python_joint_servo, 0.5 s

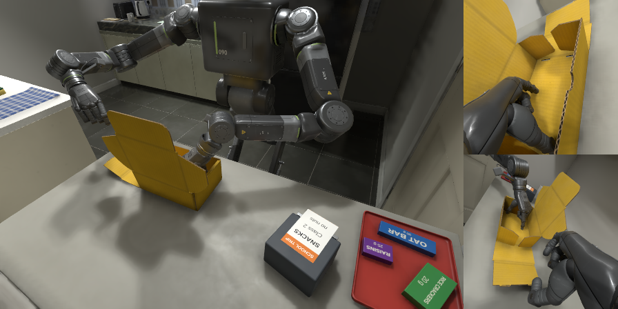R joints 47 55 -37 89 106 -74 -46, 471 -254 150, -3 24 -97, 38 90 21, 28, tips 16 17 106, 16 76 108, 6 44 74, -10 40 66, -21 39 60. L joints 47 33 -64 101 48 -58 12, 462 53 13, 1 -1 -100, -68 74 -1, 71, tips 15 13 123, 15 -104 124, 6 -43 74, -10 -40 66, -21 -39 60. Torso joints 346. Base. Camera 860 433 537, -68 -39 -62, -48 88 -3
right.servo_j([0.820, 0.954, -0.640, 1.552, 1.847, -1.292, -0.805])
right.gripper.move(0.028)
right.move_thumb(0.016, 0.017, 0.106)
right.move_index(0.016, 0.076, 0.108)
right.move_middle(0.006, 0.044, 0.074)
right.move_ring(-0.010, 0.040, 0.066)
right.move_little(-0.021, 0.039, 0.060)
left.servo_j([0.826, 0.579, -1.111, 1.759, 0.840, -1.021, 0.204])
left.gripper.move(0.071)
left.move_thumb(0.015, 0.013, 0.123)
left.move_index(0.015, -0.104, 0.124)
left.move_middle(0.006, -0.043, 0.074)
left.move_ring(-0.010, -0.040, 0.066)
left.move_little(-0.021, -0.039, 0.060)
torso.move(0.346)
base.move(0.000, 0.000, 0.000)

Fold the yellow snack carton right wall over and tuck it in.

right.servo_j([0.776, 0.984, -0.689, 1.757, 1.616, -1.051, -0.252])
right.gripper.move(0.027)
right.move_little(-0.020, 0.039, 0.059)
left.servo_j([0.810, 0.577, -1.121, 1.743, 0.833, -1.006, 0.197])
left.gripper.move(0.056)
left.move_thumb(0.017, -0.006, 0.127)
left.move_index(0.017, -0.091, 0.127)
left.move_little(-0.022, -0.039, 0.059)
base.move(0.000, 0.000, 0.001)
